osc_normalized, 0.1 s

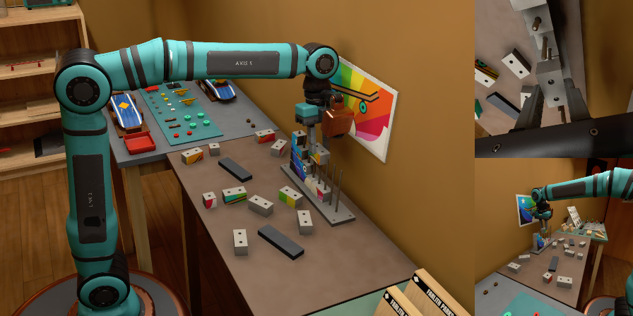R 618 -228 146, -4 -20 -98, 99 -17 0, 29. Camera -141 -1042 801, 45 72 -53, 85 -53 0

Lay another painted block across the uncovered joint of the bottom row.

[0.000, -0.003, -0.095, 0.000, 0.000, 0.000, 1.00]
